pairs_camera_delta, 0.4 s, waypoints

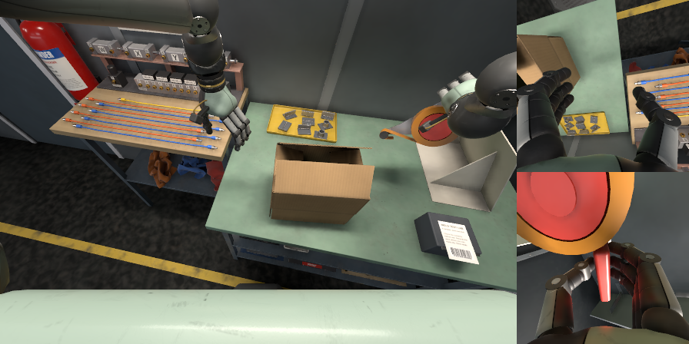R 522 -193 516, 60 -41 68, -63 -77 9, 16, tips 0 -18 144, 23 16 147, 0 15 146, -23 15 146. L -95 -105 579, 5 61 79, -88 -34 33, 92, tips 0 56 145, 23 -54 147, 0 -54 147, -23 -54 147. Base. Head 0 55. Camera 687, 0 -57 -82

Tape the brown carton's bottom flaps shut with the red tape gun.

R: position x=+1 y=+0 z=-1 rotation rx=-0.2 ry=-0.1 rz=+0.0 grip=-15 thumb thumb_x=+0 thumb_y=+33 thumb_z=-19 index index_x=+0 index_y=-20 index_z=-9 middle middle_x=+0 middle_y=-19 middle_z=-8 ring ring_x=+0 ring_y=-17 ring_z=-6 | L: position x=+0 y=+0 z=-1 rotation rx=+0.1 ry=+0.1 rz=-0.1 grip=+1 thumb thumb_x=+0 thumb_y=+0 thumb_z=+0 index index_x=+0 index_y=+0 index_z=+0 middle middle_x=+0 middle_y=+0 middle_z=+0 ring ring_x=+0 ring_y=-1 ring_z=+0 | base forward=+10 left=+25 turn_left=-4.9
